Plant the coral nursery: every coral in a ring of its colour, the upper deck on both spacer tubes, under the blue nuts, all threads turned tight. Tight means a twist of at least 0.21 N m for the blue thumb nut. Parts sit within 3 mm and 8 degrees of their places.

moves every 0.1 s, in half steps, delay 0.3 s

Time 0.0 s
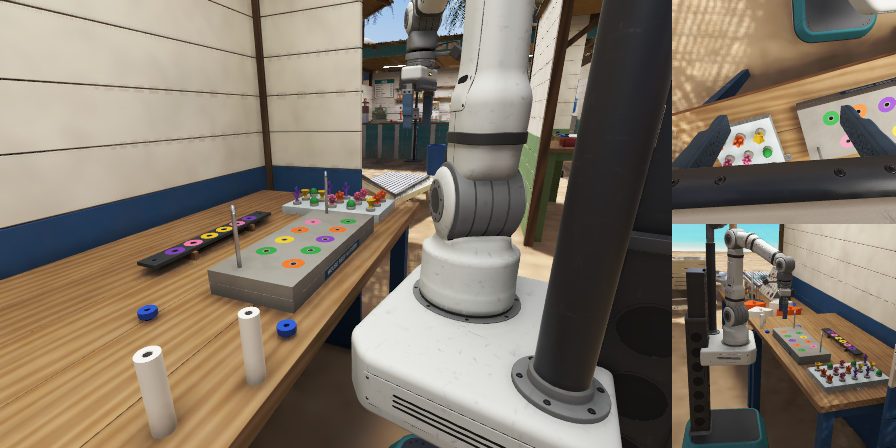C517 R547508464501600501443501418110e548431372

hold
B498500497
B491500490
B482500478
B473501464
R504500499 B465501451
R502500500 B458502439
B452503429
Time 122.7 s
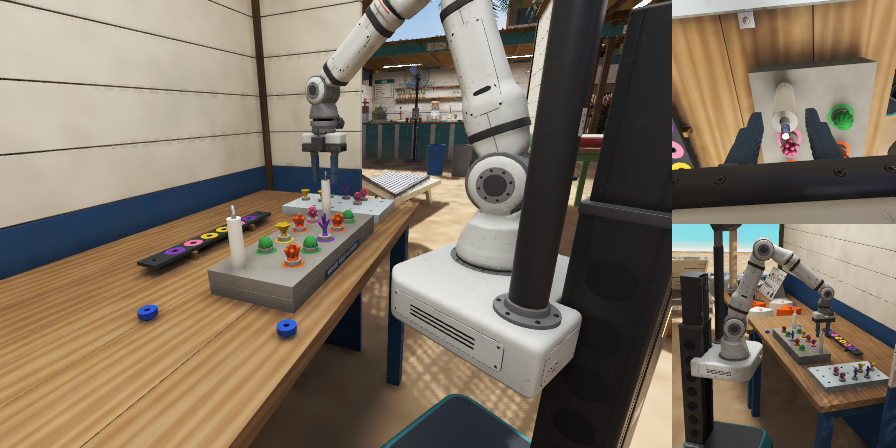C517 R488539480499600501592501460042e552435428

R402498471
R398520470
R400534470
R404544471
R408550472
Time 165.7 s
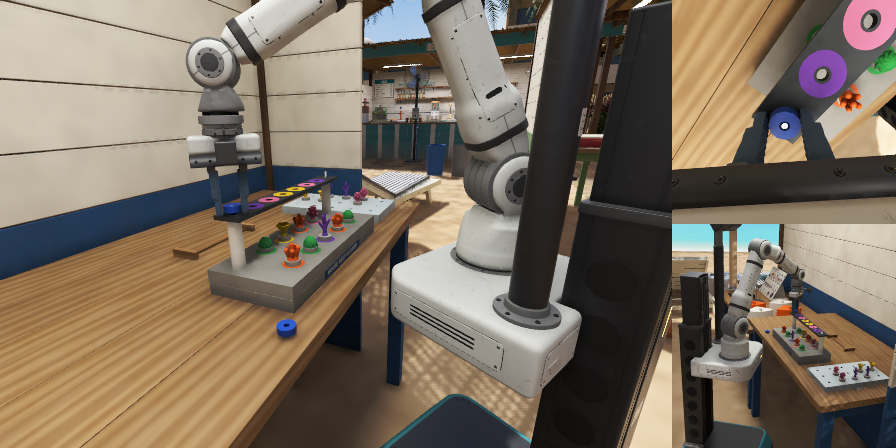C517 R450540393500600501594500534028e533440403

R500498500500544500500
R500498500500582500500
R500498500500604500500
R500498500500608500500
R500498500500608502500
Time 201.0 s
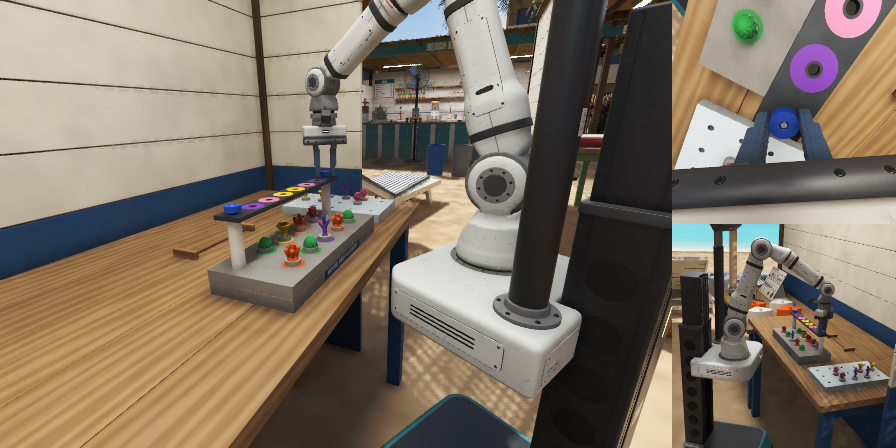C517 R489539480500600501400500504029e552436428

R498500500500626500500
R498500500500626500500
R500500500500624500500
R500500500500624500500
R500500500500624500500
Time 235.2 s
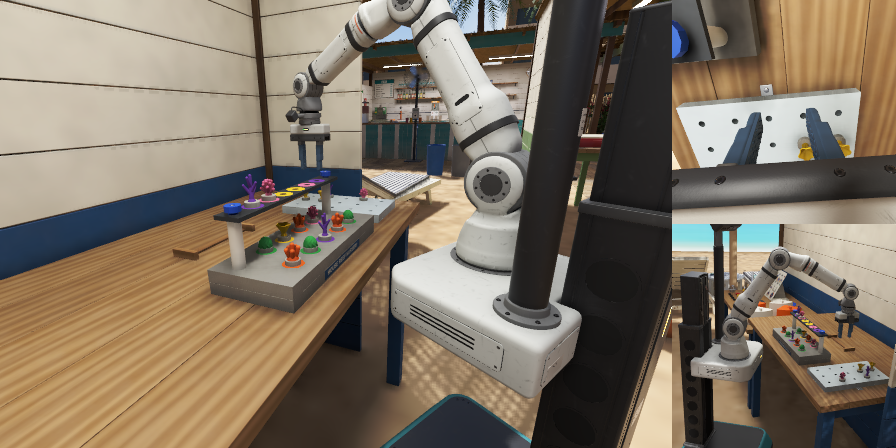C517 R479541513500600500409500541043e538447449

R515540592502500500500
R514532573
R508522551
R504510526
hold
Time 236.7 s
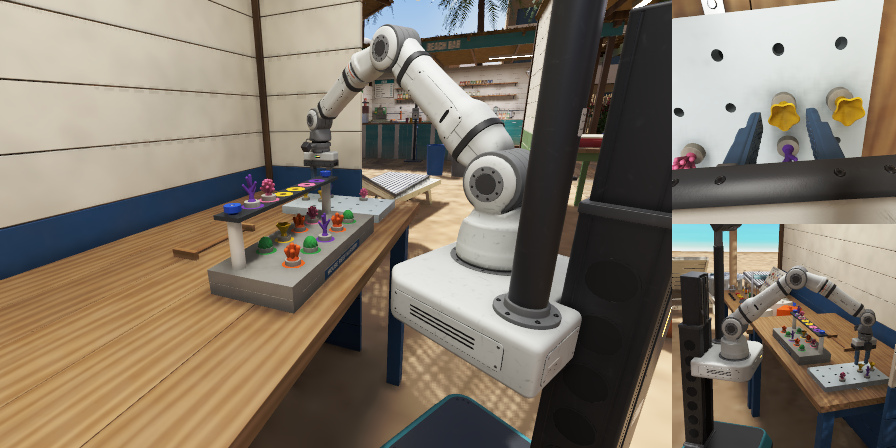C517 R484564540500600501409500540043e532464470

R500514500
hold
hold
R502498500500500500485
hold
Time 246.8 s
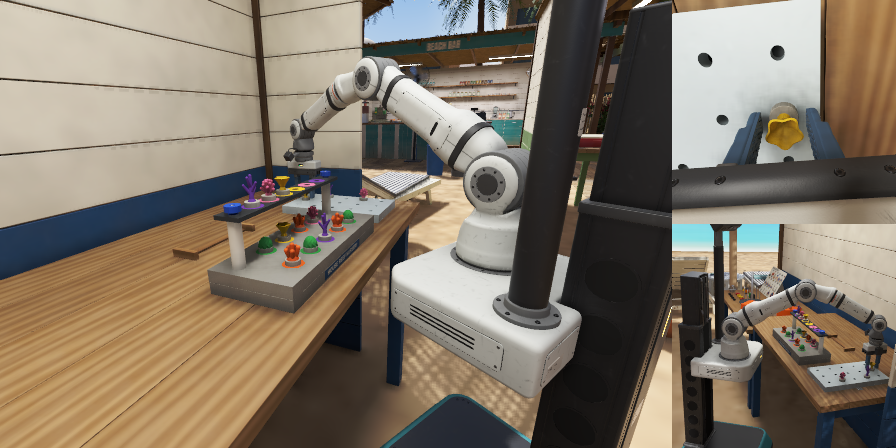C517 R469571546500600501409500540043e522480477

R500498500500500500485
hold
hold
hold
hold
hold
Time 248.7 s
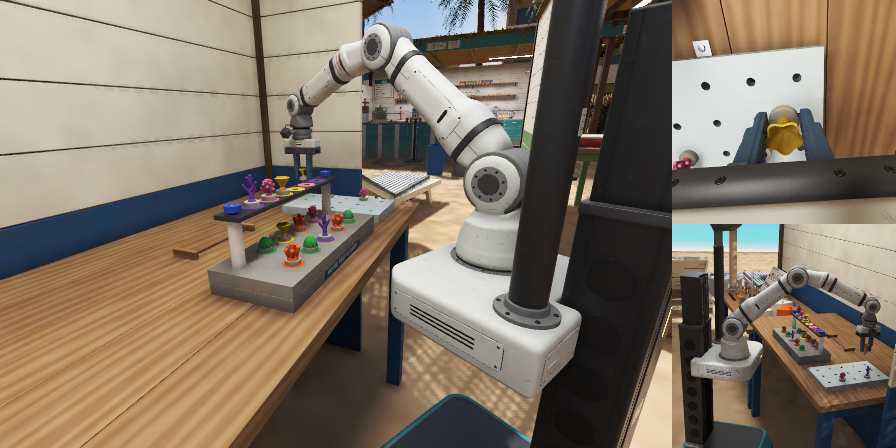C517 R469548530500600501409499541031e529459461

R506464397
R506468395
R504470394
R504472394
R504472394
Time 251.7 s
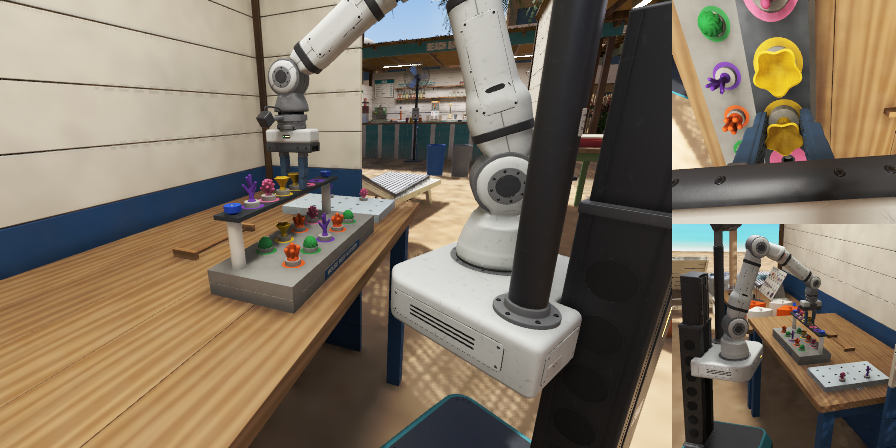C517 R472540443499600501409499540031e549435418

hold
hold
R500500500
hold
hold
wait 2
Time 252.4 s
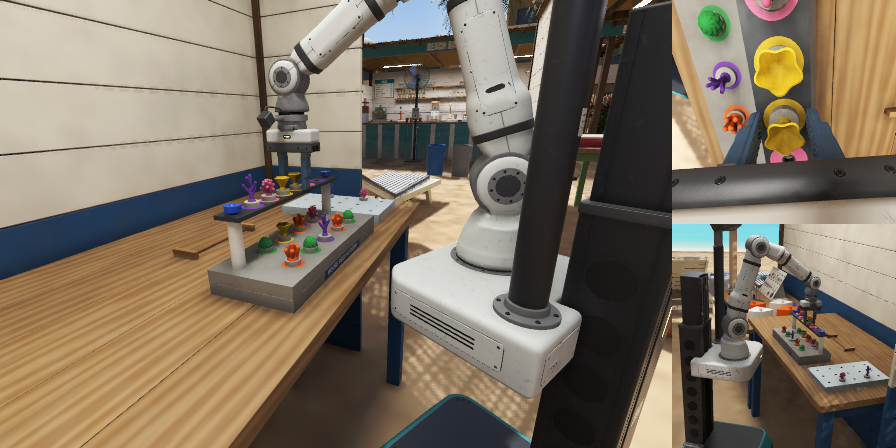C517 R473540443499600501409499540043e550435418

R500480500
R500456502
R503430513
R506420528
R513430559
R521452585
R530480601
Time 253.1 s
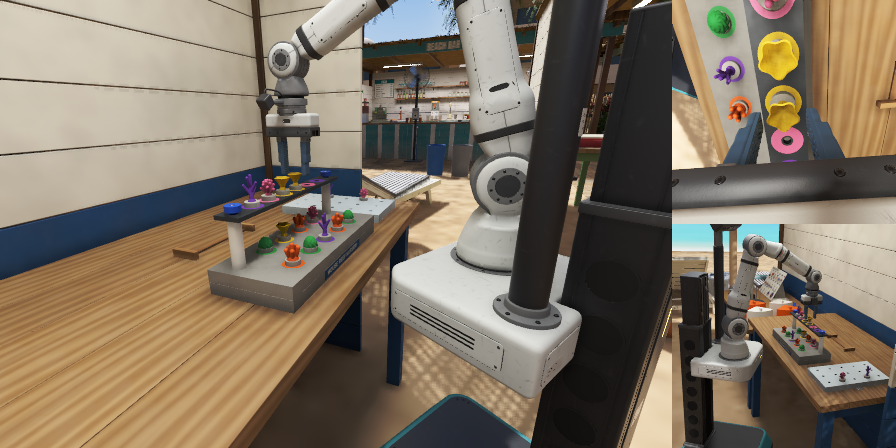C517 R473527445499600501409499540043e555433417

R536500607
R541514606
R543522605
R548528602
R550532600
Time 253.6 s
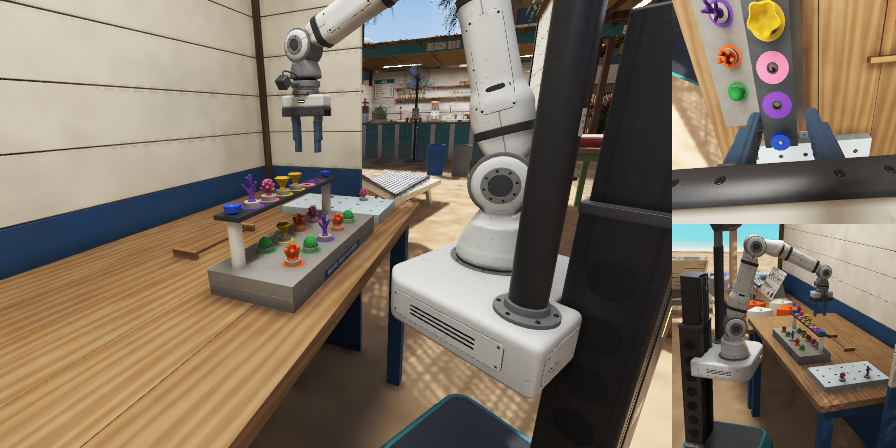C517 R480522468499600500409499541043e556433421

R551536596
R551538596
R554540595
R554542593
R555544591
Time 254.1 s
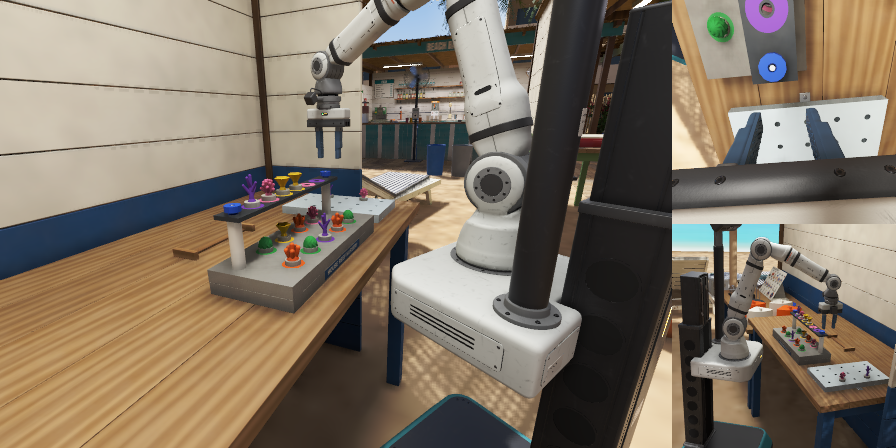C517 R495531496500600500409500540043e553436433

R554544593
R552546592
R550546592
R549546590
R548544585
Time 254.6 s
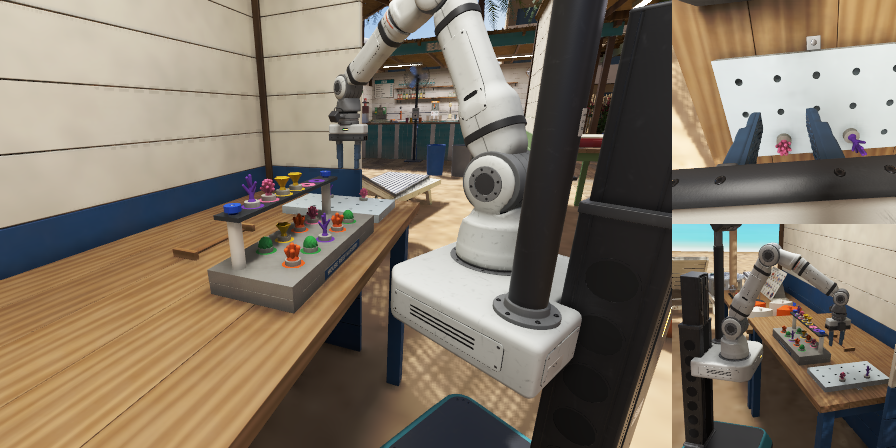C517 R509542521500600500409500540043e552442449

R537536568
R526526547
R513512524
hold
hold
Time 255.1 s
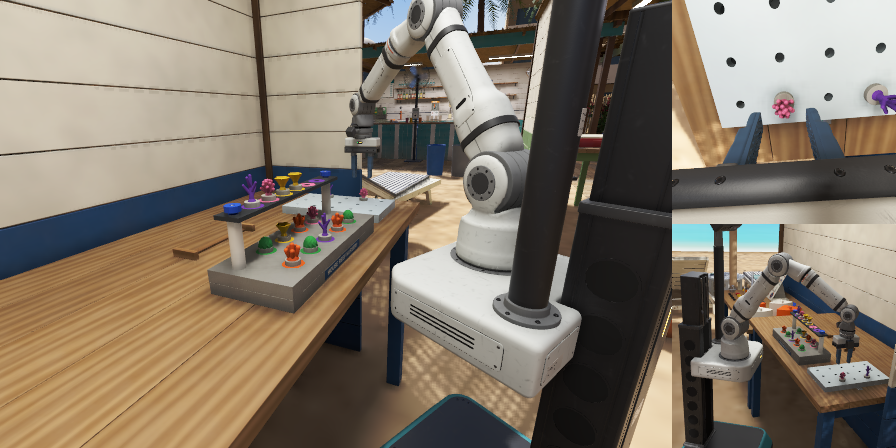C517 R520552540500600500409500540043e552450464

hold
hold
R498514500
R498530500
R500550498
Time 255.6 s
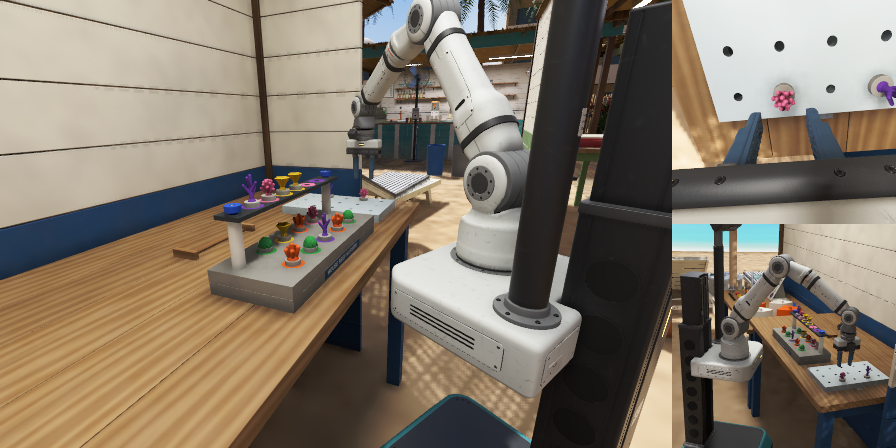C517 R521553541500600501409500540043e552451464

R500560498
R500560498
R500552500
R500538500
R500528500
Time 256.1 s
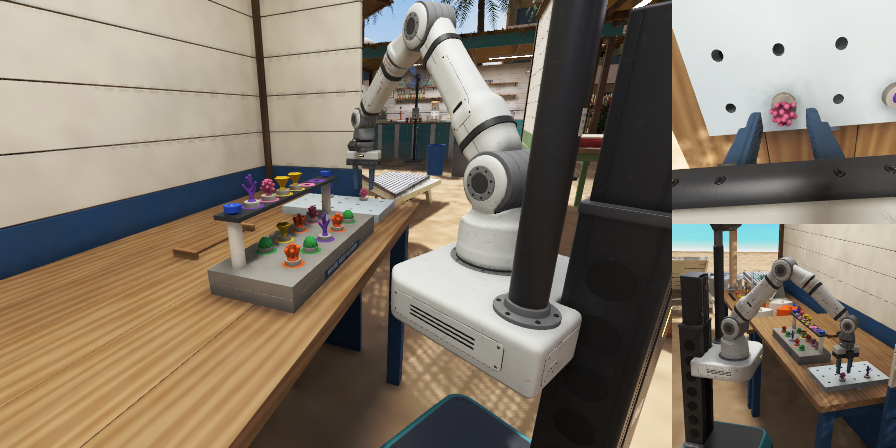C517 R520565541500600501409500540043e550455469

R500514500
hold
hold
R500500498500498500485
hold
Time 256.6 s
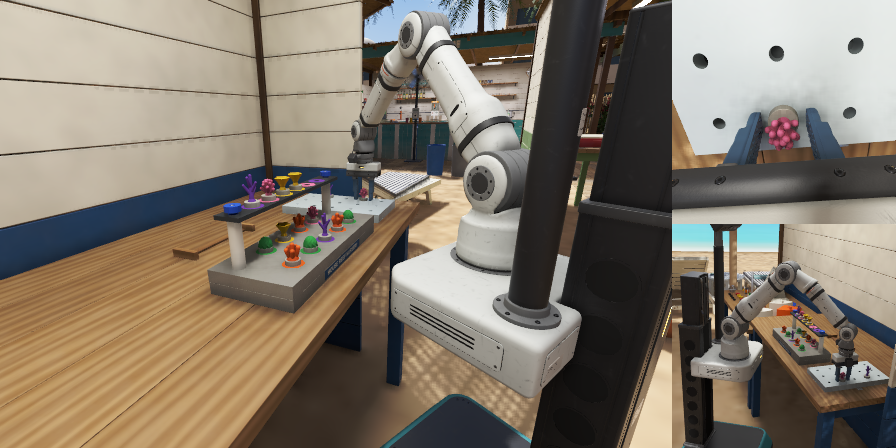C517 R520572541500600501408500540043e549457472

R500500500500500500500
hold
hold
hold
hold
hold
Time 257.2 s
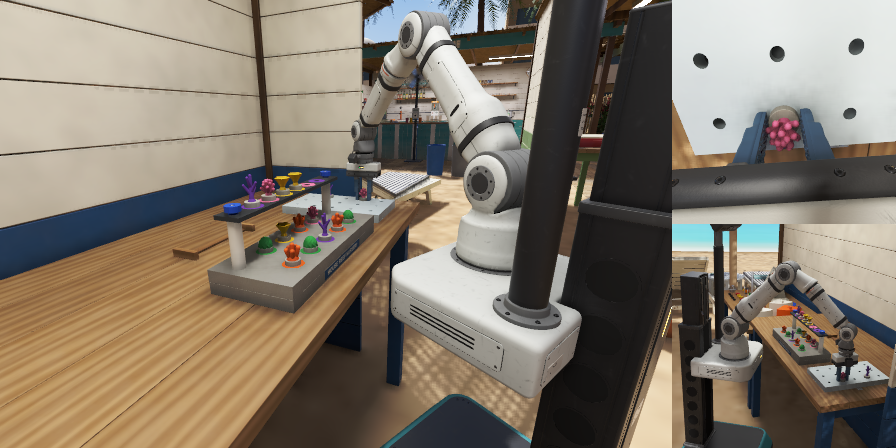C517 R520572541500600501408500540031e549457472

R500480500
R500458498
R496430493
R490414483
R482406463
R474410443
R466420426
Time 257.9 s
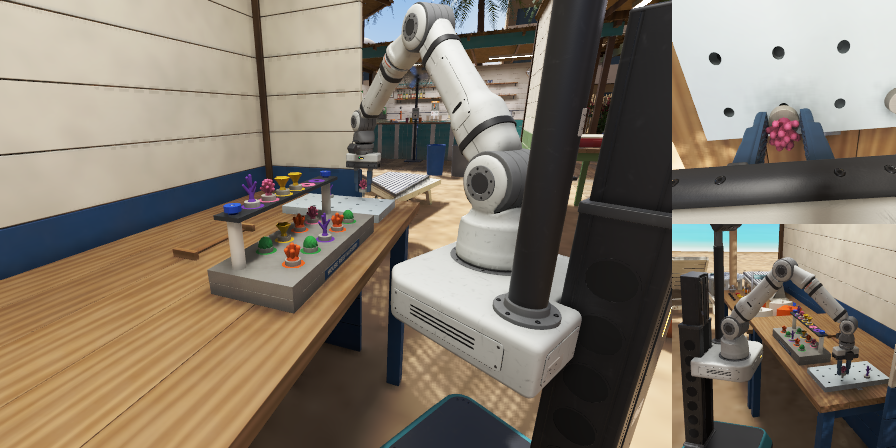C517 R519559539500600501408500540031e551452466

R460432417
R456444409
R455452405
R453460403
R452464400
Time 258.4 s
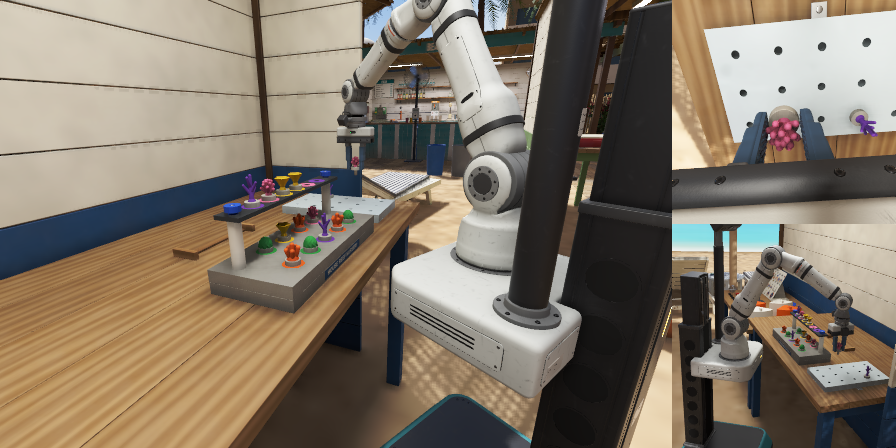C517 R510539520500600501408500540031e553441447

R452470398
R452472398
R452476398
R450478398
R450482398
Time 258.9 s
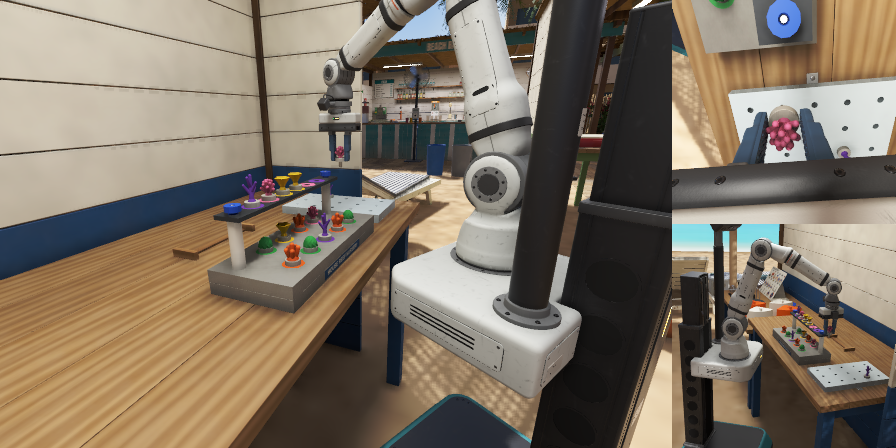C517 R497530494500600501408499540031e556435431

R450484398
R452486400
R453488403
R463490421
R474494447
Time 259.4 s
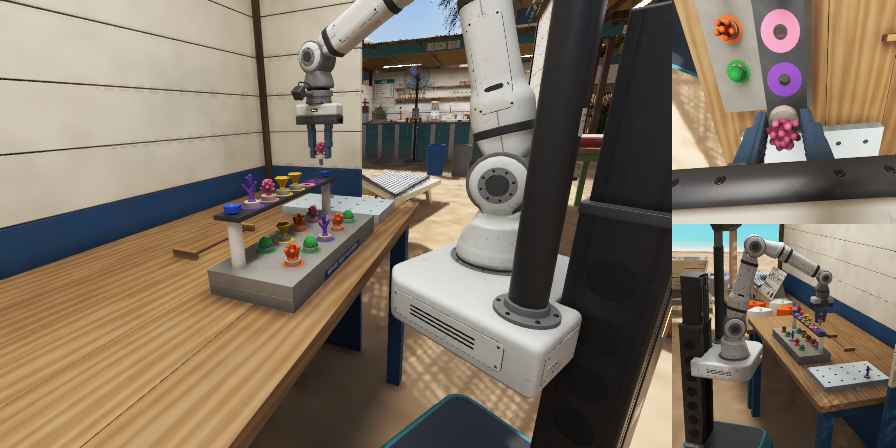C517 R484526468500600501408499540031e558433421

R486498474
hold
hold
hold
hold
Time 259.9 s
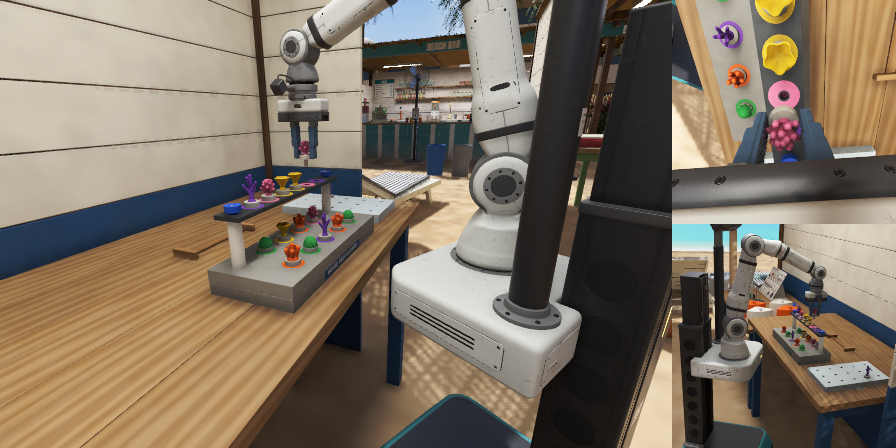C517 R478524455500600501408499540031e557433418

R500516500
R500532498
R499546498
R499548498
R500544500
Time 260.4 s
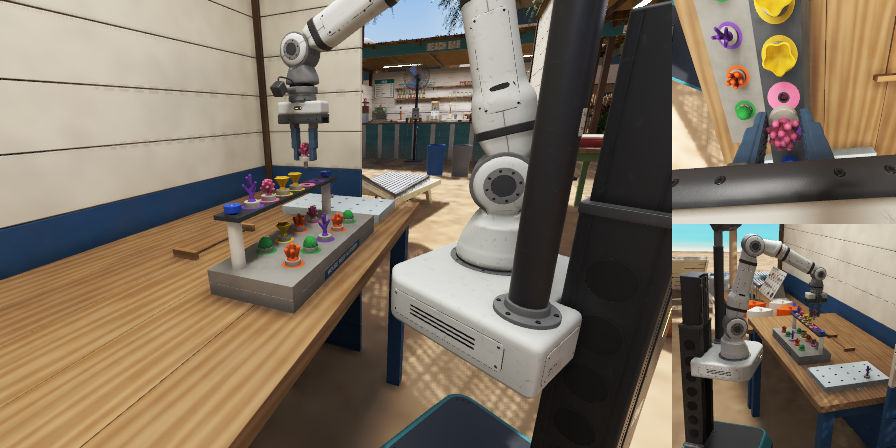C517 R478528455500600501408499540031e556433418

R500534500
R502528500
R500524500
R500516500
hold
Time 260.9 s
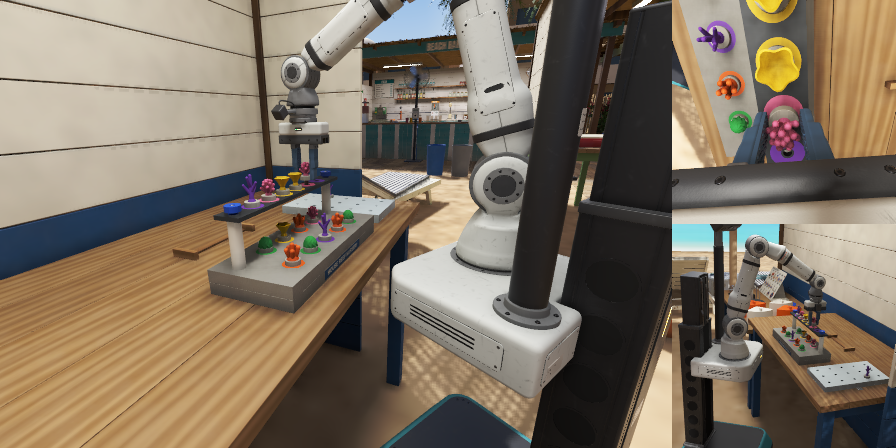C517 R478538455500600501408499540031e552434420

hold
R500500500500500500512
hold
hold
hold
hold
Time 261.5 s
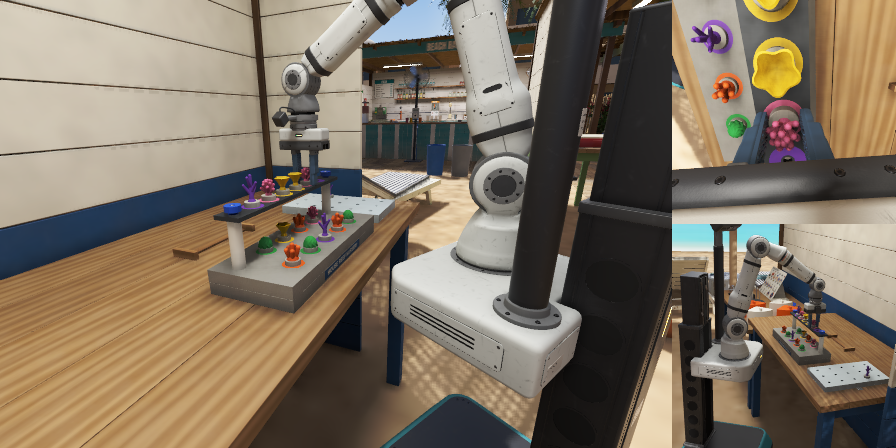C517 R478540455500600501408499540031e551435421

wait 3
R500480500
R502460500
R504436507
R508422520
R516428547
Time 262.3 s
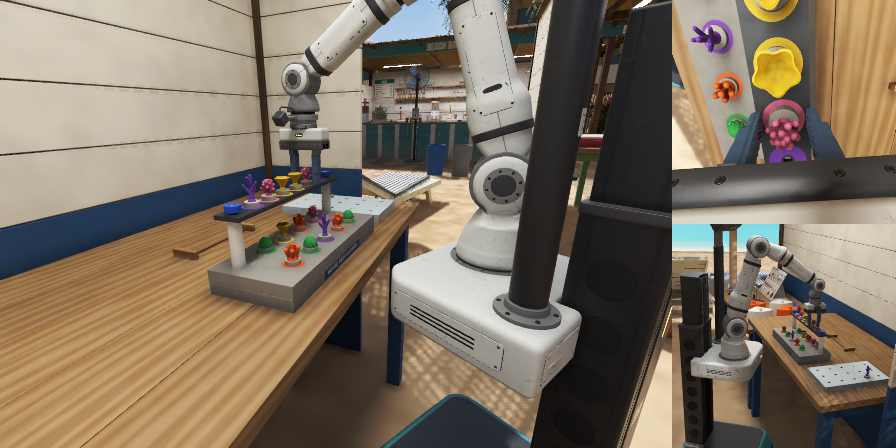C517 R478537455499600501408499540043e553434420

R524448571
R528476591
R526496601
R520512605
R516520606
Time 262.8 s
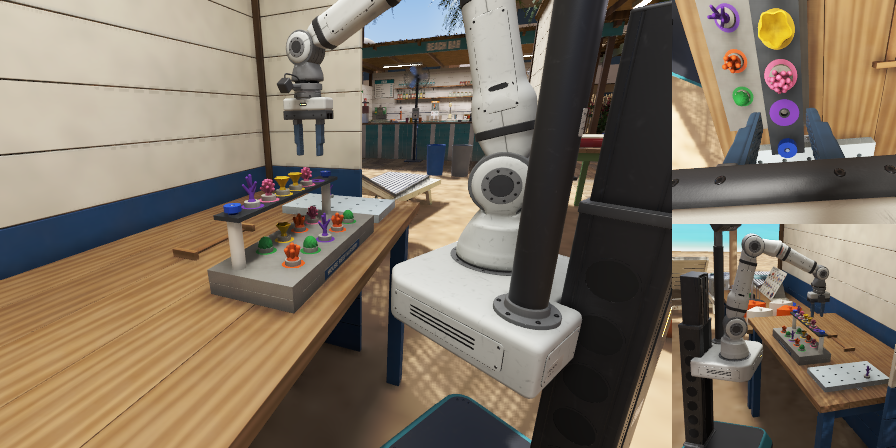C517 R482521466499600501408499540043e557433421

R512528606
R509532603
R507536602
R505538602
R503540601
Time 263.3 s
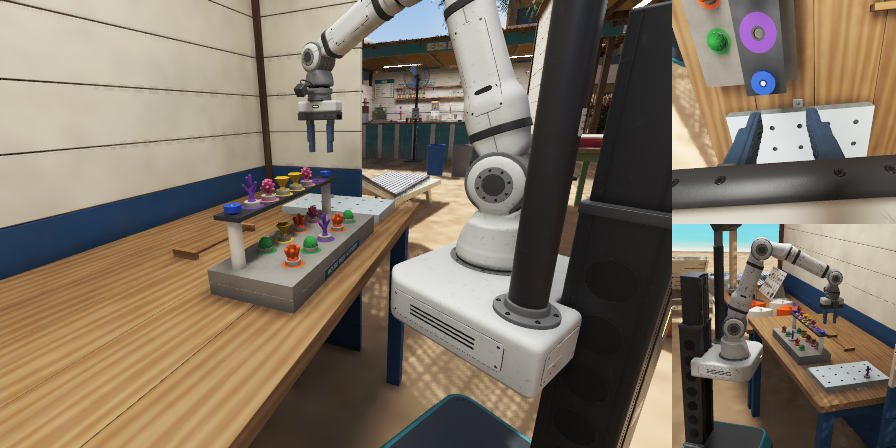C517 R487526494500600500408500540043e550438434

R501542599
R501544599
R501546599
R502546597
R504546597
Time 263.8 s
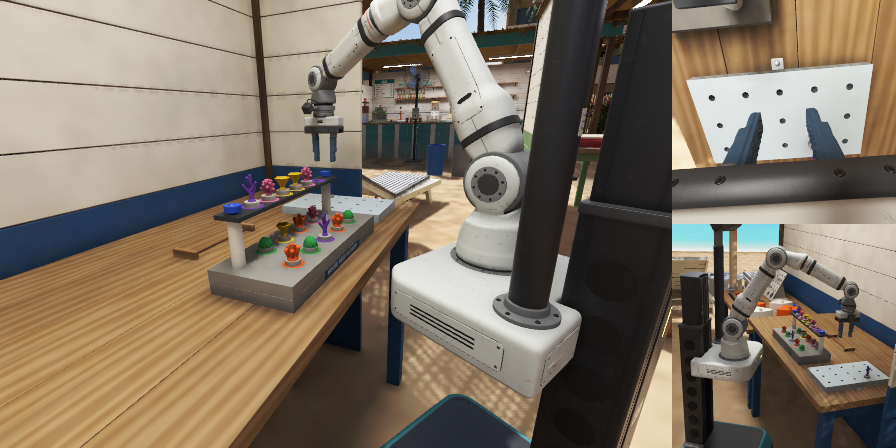C517 R488535518500600500408500540043e543445449

R505546594
R506546588
R504536569
R503524548
R503510523
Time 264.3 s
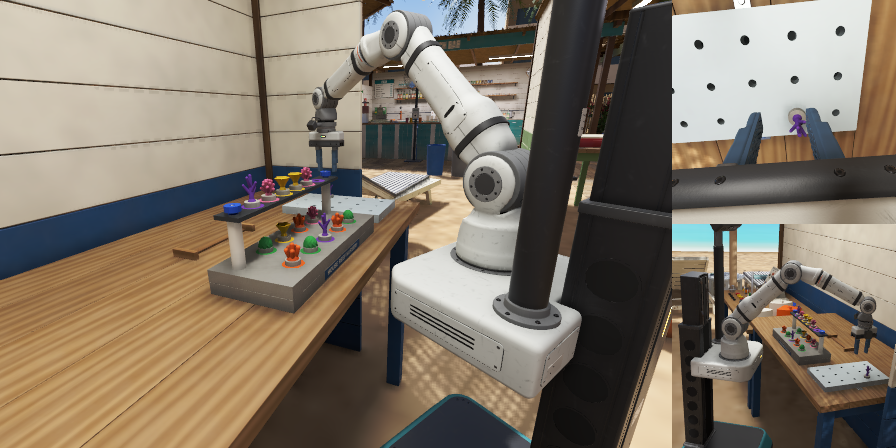C517 R489547543500600500408500540043e537460468

hold
R500500500
hold
R500502500
R500512500
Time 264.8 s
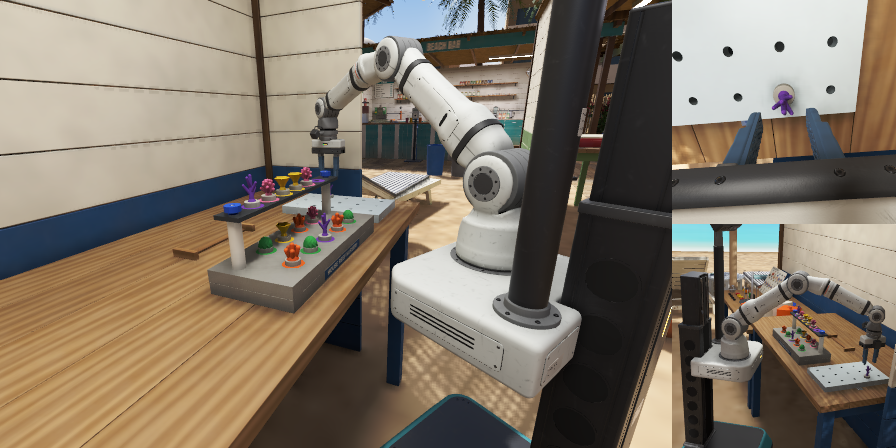C517 R490553554500600501408500540043e535468477

R500526500
R500548500
R500560498
R500560498
R500552498
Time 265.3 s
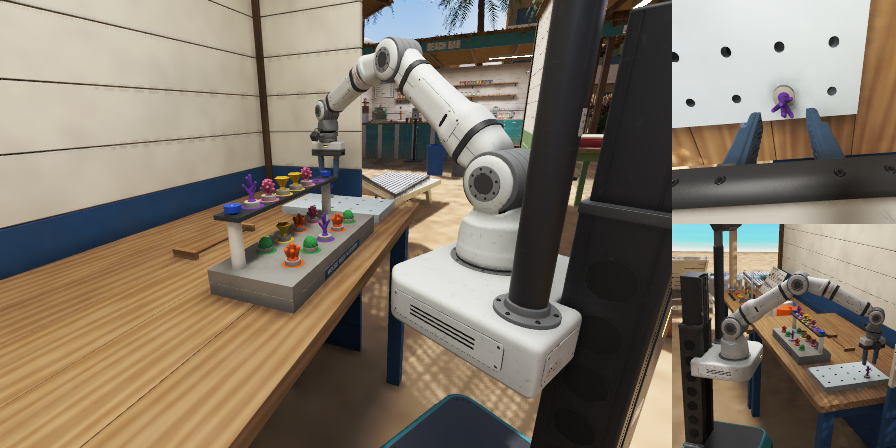C517 R490557554500600501408500540043e535470478

R500538500
R500526500
R500514500
hold
hold
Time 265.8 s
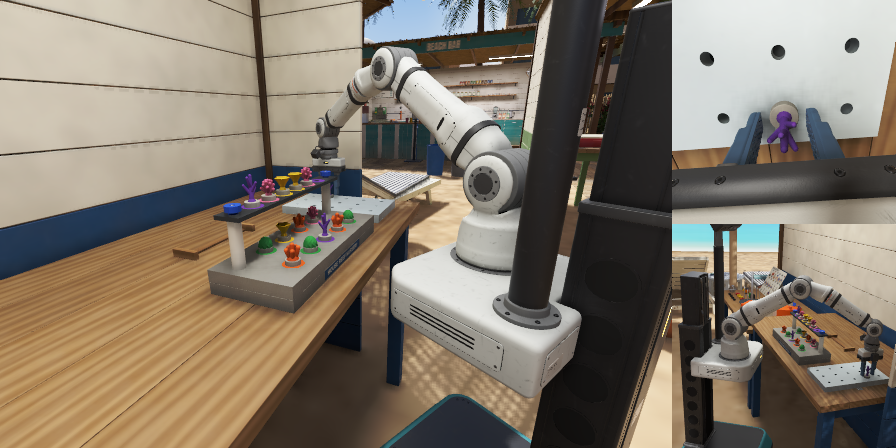C517 R490570554500600501408500540043e533474480

R500498500500500500484
hold
hold
hold
hold
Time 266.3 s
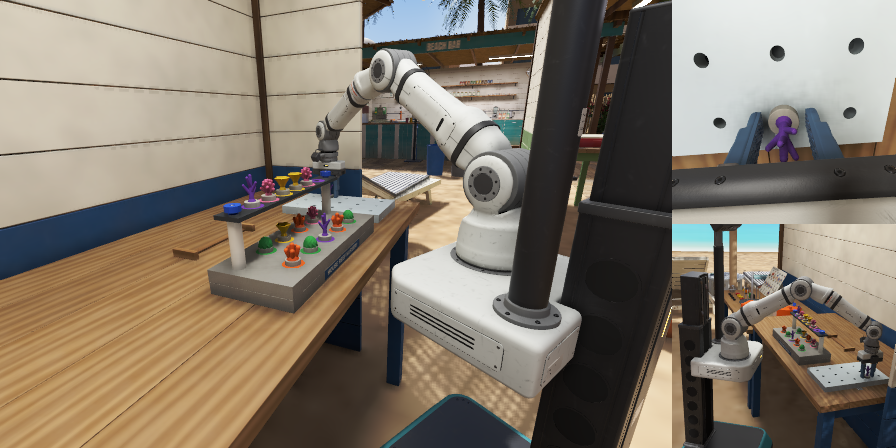C517 R490571554500600501408500540033e533475480

hold
R500482500500500500497
R500462498
R500438492
R498424483
R496416464
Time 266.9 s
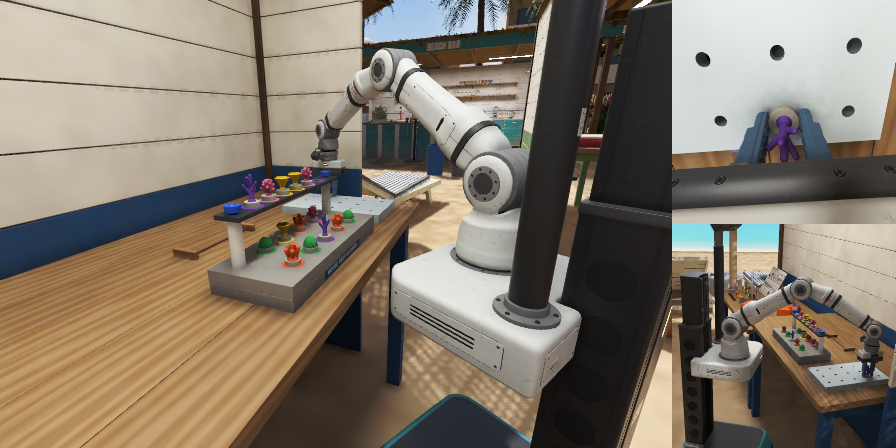C517 R490568554500600501408500540029e534473480

R497416444
R497424425
R495434415
R493446408
R494452404
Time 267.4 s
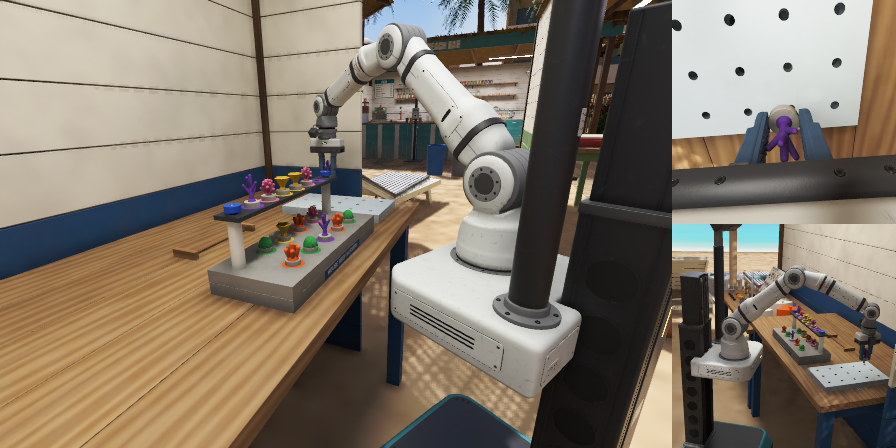C517 R489548543500600501408500540029e537460468

R495458400
R493462398
R493466398
R493468398
R493472398
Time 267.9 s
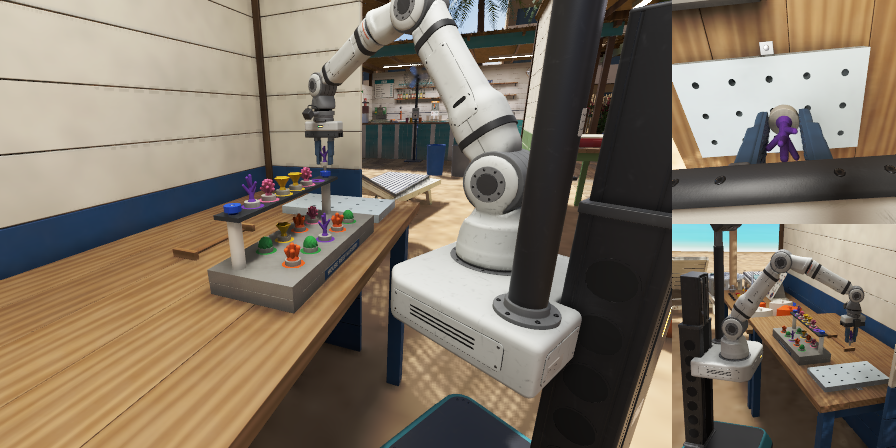C517 R487535518500600501408499540029e543445449

R494474396
R494476396
R494478396
R493480398
R494484404
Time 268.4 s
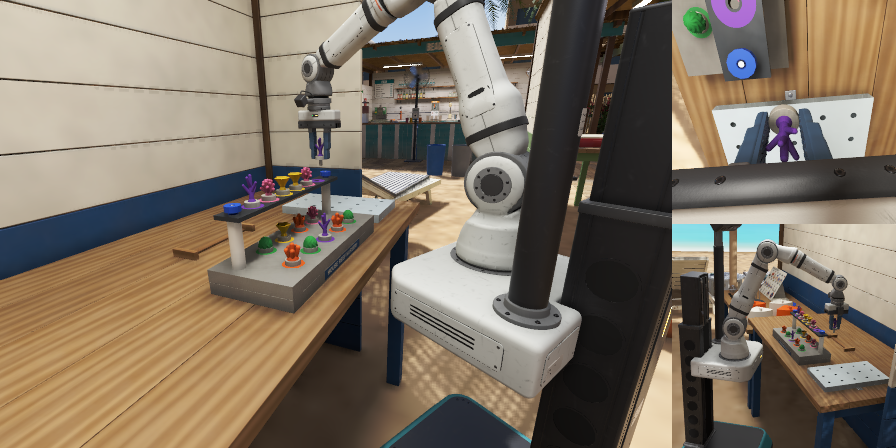C517 R485528490500600501408499540029e550437432

R495486425
R496492448
R498496473
hold
hold
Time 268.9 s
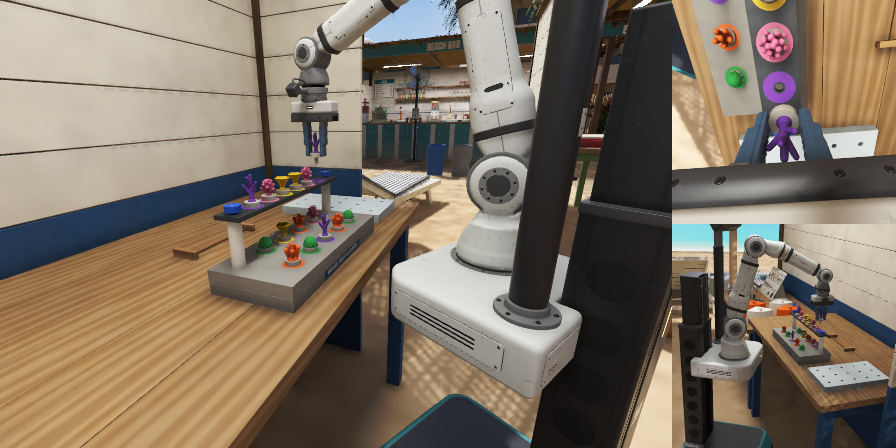C517 R484524469500600501408499540029e557433421

hold
hold
R500516500
R500532500
R500544500
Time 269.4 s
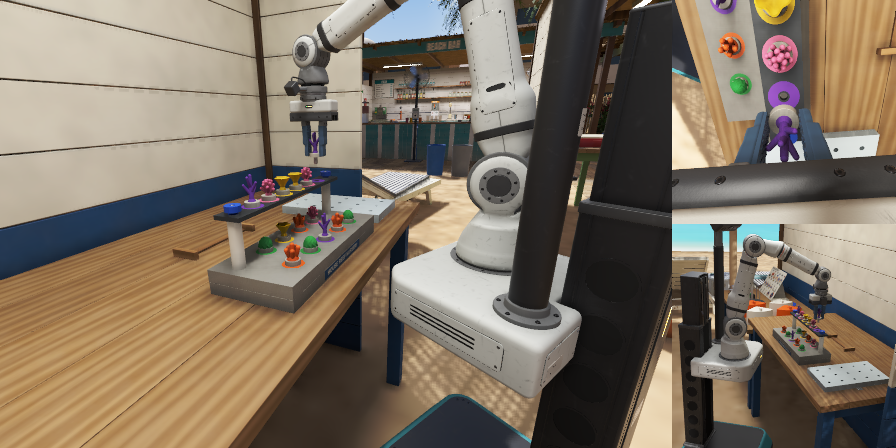C517 R483524468500600501408499540029e557433421

R500548500
R500544500
R500536500
R500528500
R500524500
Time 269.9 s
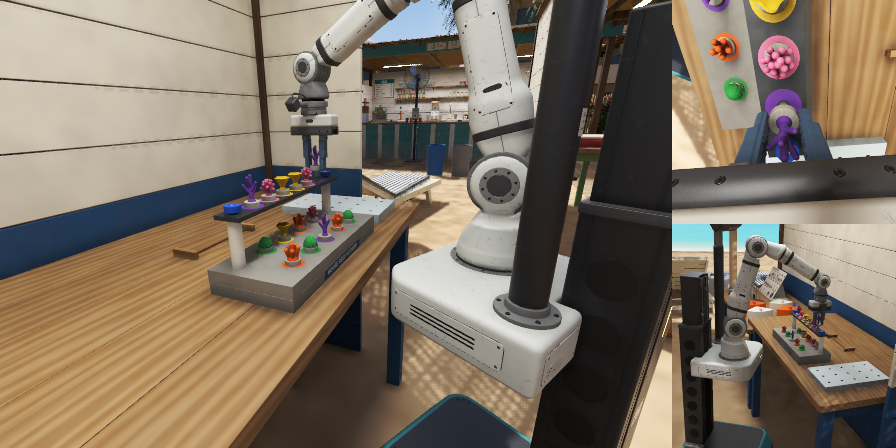C517 R483535468500600501408500540029e554434423

R500516500
hold
hold
R500500500500500500514
hold
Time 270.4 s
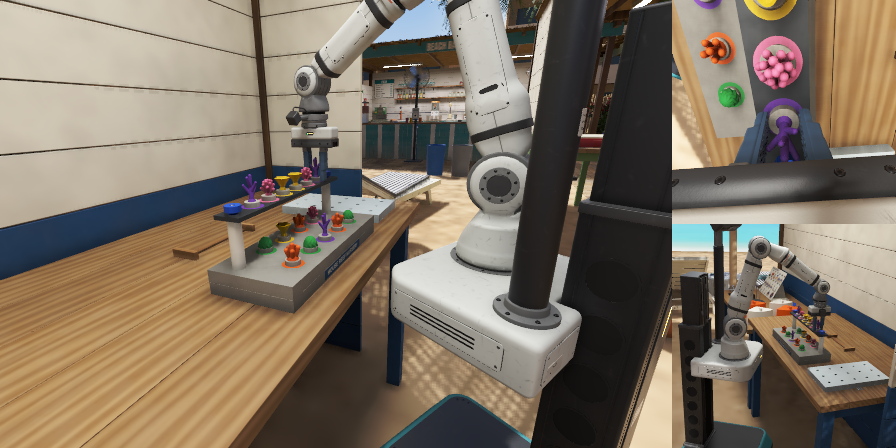C517 R483540468500600501408499540029e552435424

hold
hold
hold
hold
hold
hold
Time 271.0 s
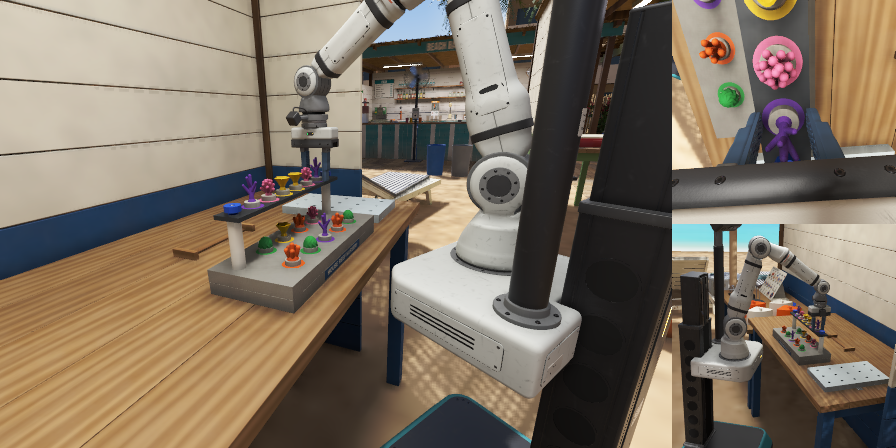C517 R483540468500600501408499540043e552435424

R500484500
R500464500
R500436500
R502418500
R507414504
R519422508
R541440520
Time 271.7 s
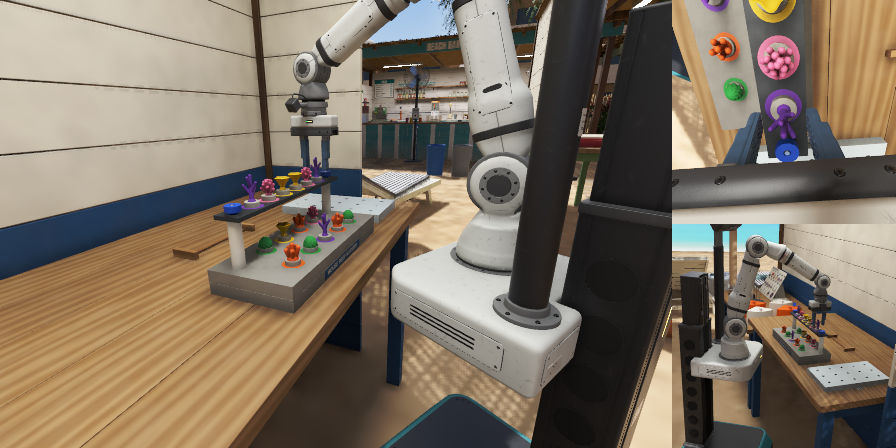C517 R483528468499600501408499540043e556433421

R564460532
R579480539
R579494539
R563502531
R544504521
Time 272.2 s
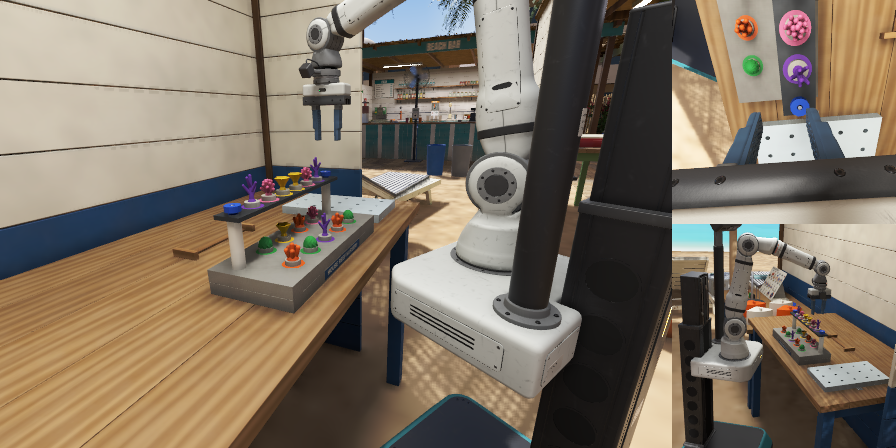C517 R496514474499600501408499540043e566432417

R522504511
R507502504
hold
hold
hold
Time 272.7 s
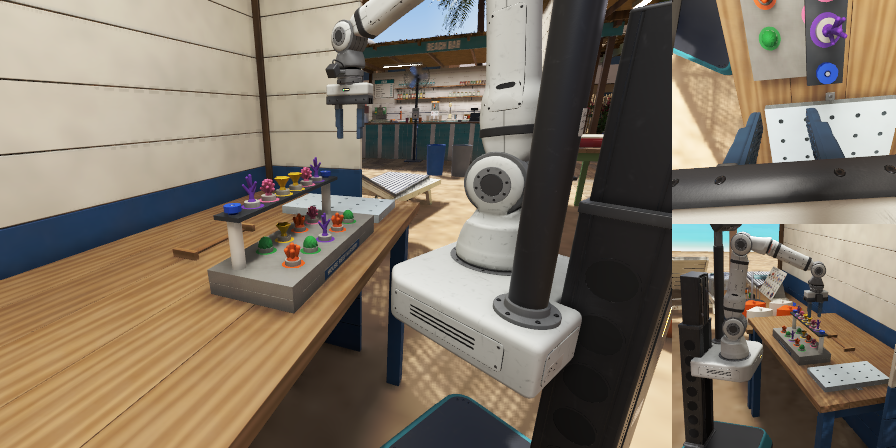C517 R506515478500600501408499540043e570431415

hold
hold
hold
hold
hold
